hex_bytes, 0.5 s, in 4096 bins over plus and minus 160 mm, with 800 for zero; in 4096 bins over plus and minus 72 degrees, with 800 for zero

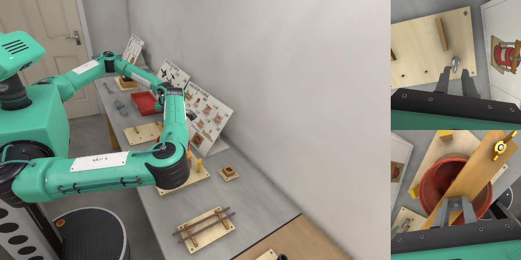R -54 576 739, 0 100 0, -26 0 -96, 24. L -130 684 1032, 0 100 0, 99 0 15, 23. Base. Camera 768, 5 58 81, 100 -8 0

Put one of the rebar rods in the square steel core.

80D80375C800800800A1E800800800800800800C9B800800800
